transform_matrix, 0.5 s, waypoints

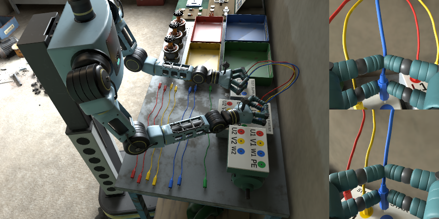R 661 -129 137, 97 22 -3, 22 -97 -4, 0, tips 19 -6 108, 19 7 109, -19 11 109, -19 -11 108. L 641 23 134, 94 -34 -3, -35 -94 -7, 0, tips 19 5 109, 19 -6 108, -19 -12 108, -19 11 108. Base. Camera 284 -753 894, -2 66 -75, 99 -7 -9
right matrix: 0.038 0.220 0.975 0.661 -0.027 -0.975 0.221 -0.129 0.999 -0.035 -0.031 0.137; gripper: 0.000; thumb: 0.019 -0.006 0.108; index: 0.019 0.007 0.109; middle: -0.019 0.011 0.109; ring: -0.019 -0.011 0.108
left matrix: 0.005 -0.346 0.938 0.641 -0.077 -0.936 -0.345 0.023 0.997 -0.070 -0.031 0.134; gripper: 0.000; thumb: 0.019 0.005 0.109; index: 0.019 -0.006 0.108; middle: -0.019 -0.012 0.108; ring: -0.019 0.011 0.108
base: 0.000 0.000 0.000

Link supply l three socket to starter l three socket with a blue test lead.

right matrix: 0.039 0.221 0.974 0.659 -0.021 -0.975 0.222 -0.130 0.999 -0.029 -0.033 0.116; thumb: 0.019 0.003 0.101; index: 0.019 -0.007 0.097; middle: -0.019 -0.004 0.097; ring: -0.019 0.002 0.098
left matrix: 0.007 -0.346 0.938 0.639 -0.077 -0.935 -0.345 0.022 0.997 -0.070 -0.033 0.115; thumb: 0.019 -0.004 0.101; index: 0.019 0.008 0.097; middle: -0.019 0.002 0.097; ring: -0.019 -0.002 0.097
